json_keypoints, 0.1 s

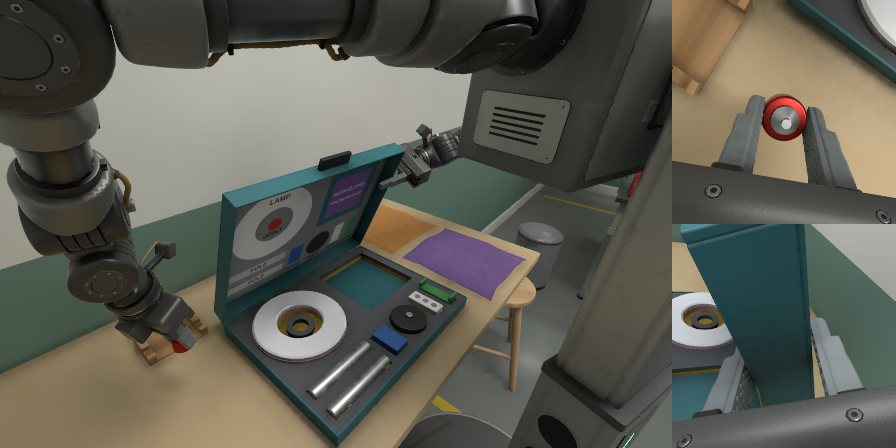R 414 110 261, 3 97 -23, 90 8 42, 40. L 261 610 107, 22 -27 -94, -78 -63 0, 30. Base. Camera -225 582 546, 77 -43 -47, -48 -88 2
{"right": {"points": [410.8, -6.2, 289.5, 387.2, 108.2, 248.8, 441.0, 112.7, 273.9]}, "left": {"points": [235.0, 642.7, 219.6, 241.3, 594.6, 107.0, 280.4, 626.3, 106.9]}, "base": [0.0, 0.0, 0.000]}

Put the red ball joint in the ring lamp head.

{"right": {"points": [453.0, 8.8, 299.8, 429.0, 124.2, 262.7, 486.2, 125.9, 278.3]}, "left": {"points": [230.7, 641.4, 218.5, 238.5, 594.9, 106.0, 273.4, 622.6, 105.8]}, "base": [-0.1, 0.0, 0.000]}
